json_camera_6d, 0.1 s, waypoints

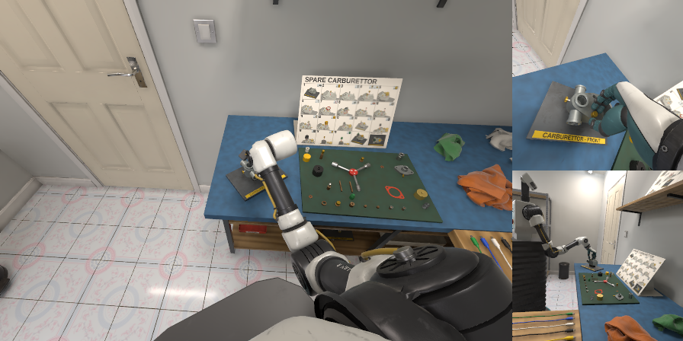R 17 -24 795, -2 61 79, -31 -75 58, 16, tips 15 31 124, 24 62 125, 6 62 125, -10 40 66, -21 40 59. Base. Head -26 49. Camera 694, 0 -65 -76
{"arm": {"position": [0.017, -0.024, 0.795], "rotation": [-0.949, 0.234, -0.211, -0.314, -0.753, 0.578], "gripper": 0.016, "thumb": [0.015, 0.031, 0.124], "index": [0.024, 0.062, 0.125], "middle": [0.006, 0.062, 0.125], "ring": [-0.010, 0.040, 0.066], "little": [-0.021, 0.040, 0.059]}, "base": [0.000, 0.000, 0.000], "head": [-0.448, 0.851]}

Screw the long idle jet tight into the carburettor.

{"arm": {"position": [0.017, -0.024, 0.795], "rotation": [-0.823, 0.426, -0.376, -0.566, -0.659, 0.495], "gripper": 0.017, "thumb": [0.015, 0.031, 0.124], "index": [0.024, 0.062, 0.125], "middle": [0.006, 0.064, 0.125], "ring": [-0.010, 0.039, 0.065], "little": [-0.021, 0.040, 0.059]}, "base": [0.000, 0.000, 0.000], "head": [-0.446, 0.851]}
